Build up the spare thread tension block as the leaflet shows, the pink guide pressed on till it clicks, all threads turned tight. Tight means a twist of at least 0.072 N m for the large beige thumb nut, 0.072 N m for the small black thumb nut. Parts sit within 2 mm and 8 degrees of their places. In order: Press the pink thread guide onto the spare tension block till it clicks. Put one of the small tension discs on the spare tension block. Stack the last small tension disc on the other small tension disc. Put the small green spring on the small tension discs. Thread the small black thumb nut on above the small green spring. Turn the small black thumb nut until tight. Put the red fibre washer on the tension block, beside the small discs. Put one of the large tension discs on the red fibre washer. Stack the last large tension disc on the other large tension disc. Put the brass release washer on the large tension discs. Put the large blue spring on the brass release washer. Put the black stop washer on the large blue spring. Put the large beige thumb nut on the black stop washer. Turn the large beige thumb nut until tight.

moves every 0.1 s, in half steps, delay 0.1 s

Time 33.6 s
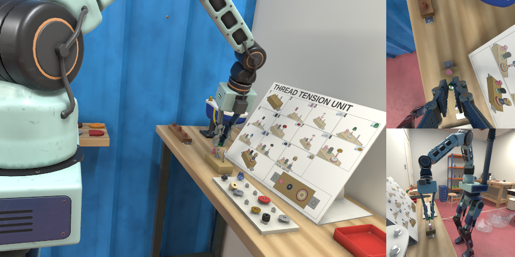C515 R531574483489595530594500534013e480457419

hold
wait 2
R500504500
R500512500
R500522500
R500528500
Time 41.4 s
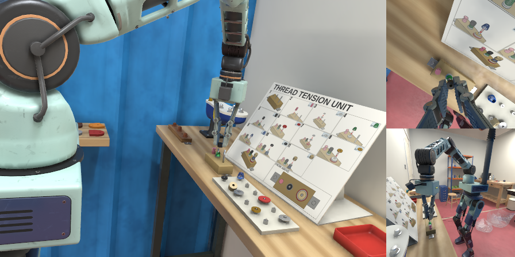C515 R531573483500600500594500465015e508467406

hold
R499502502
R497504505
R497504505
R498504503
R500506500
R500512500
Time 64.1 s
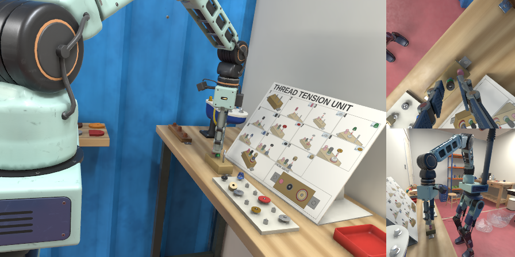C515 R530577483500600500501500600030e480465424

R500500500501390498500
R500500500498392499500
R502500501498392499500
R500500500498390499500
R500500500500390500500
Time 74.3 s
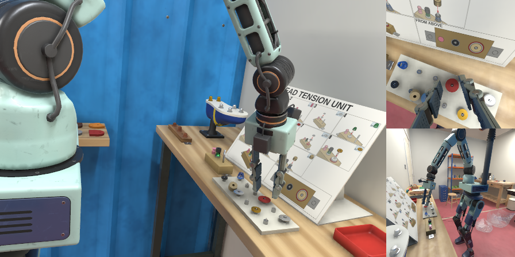C515 R554583424518595526582500442037e491444399

R500516500
hold
R500502500
hold
hold
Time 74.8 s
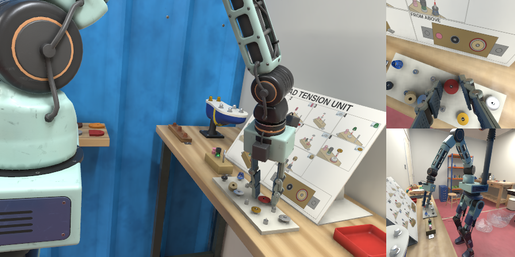C515 R555585424518595526582500442037e492446399

R498500499500500500463
hold
hold
hold
hold
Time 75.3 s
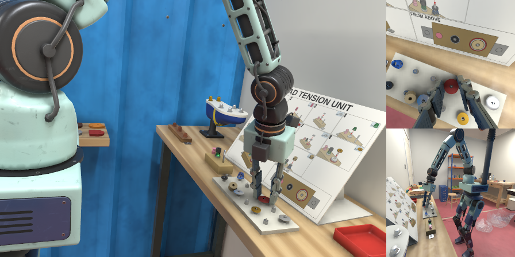C515 R554585424518595526582500442029e492445399

hold
R500496500
R500472500
R497444505
R488428526500496500500
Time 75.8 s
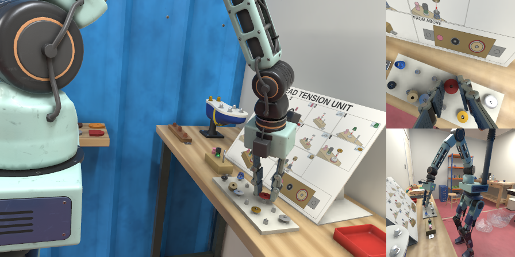C515 R554579424519595526582500442028e488442398

R477428550500492500500
R469446573500490500500
R461468589500486500500e453500531
R457484599500484500500
R457494599500484500500
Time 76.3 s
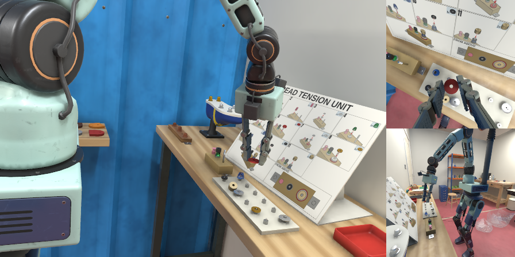C515 R546566445516595528588500452028e474439404

R459500595500484500500
R458502594502484501500
R459506588502488501500
R466510578501490498500
R478520552501492498500
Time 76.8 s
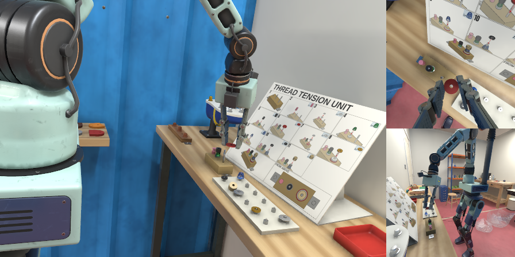C515 R535567470512595529593500463028e468445413

R489526528502496501500
R496516509
hold
R501500498
hold
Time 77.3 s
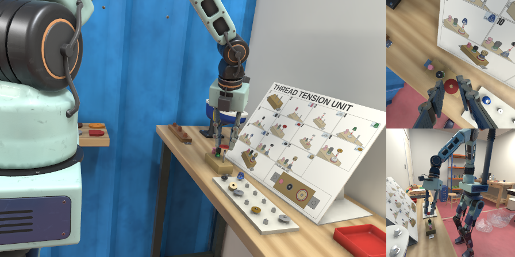C515 R534571473511595530594500465028e469448415

hold
hold
R504500498
R505502496
R504504498
R501504498
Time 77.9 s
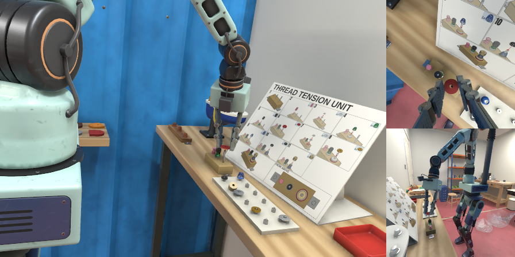C515 R534572473511595530594500465028e470448415

R500510500
R500516500
R500512500
hold
hold
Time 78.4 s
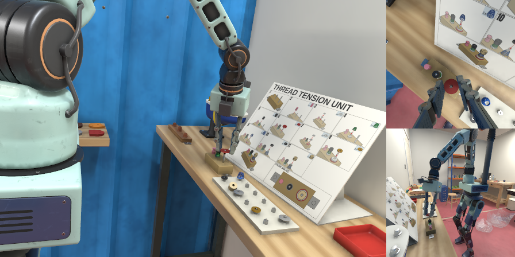C515 R534574473511595530594500465028e471449416

hold
R500516500
R500532500
R502538501
R502534501
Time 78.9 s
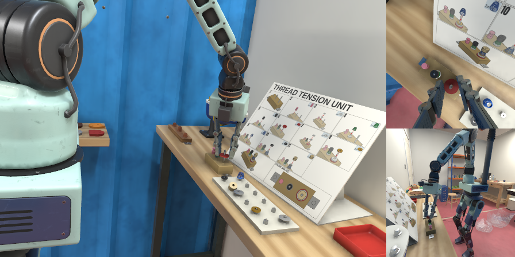C515 R534580473511595530594500465028e473452418

R500520500
R500506500
hold
hold
R500502500500500500510
R500502500500500500508
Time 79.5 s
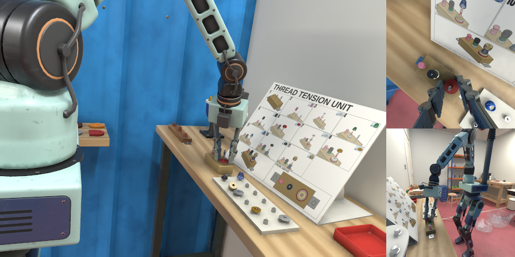C515 R534582472511595530594500465029e474453418

hold
R499504502
R499488502
R499460502
R500440488500492500500
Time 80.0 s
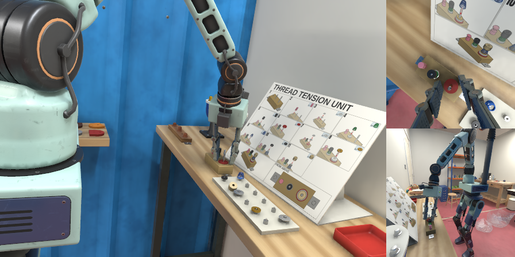C515 R534580473511595530594500465037e472451417

R505440467497482501500
R509458446496472499500
R512478427496466499500
R511490417494464501500
R512496412497464501500e531482460
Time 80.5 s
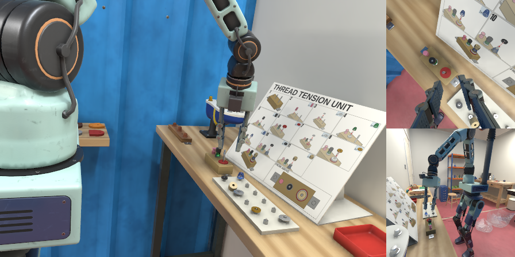C515 R536568459505595529599499487037e476441405

R513504411499464502500
R514510409499462502500
R513520415502464501500
R512534424504464501500
R509542446503472499500
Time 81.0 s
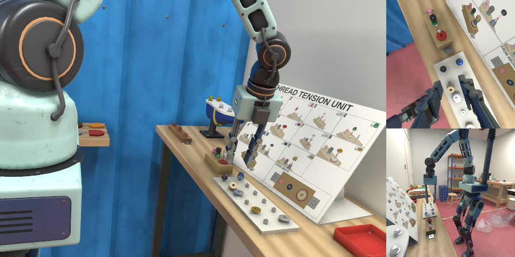C515 R539571435493595530598500522037e488440395

R505544474500484500500
R500534493
hold
R500502500
R500500500
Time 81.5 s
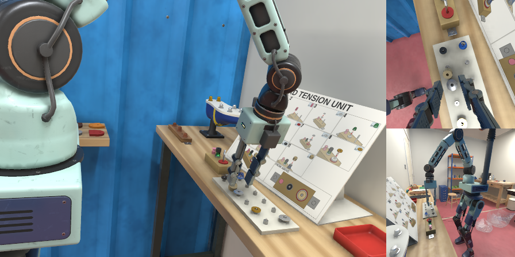C515 R540579430490595530595500532037e493443395

hold
R500500500500500500497
hold
R500510500
R500530500
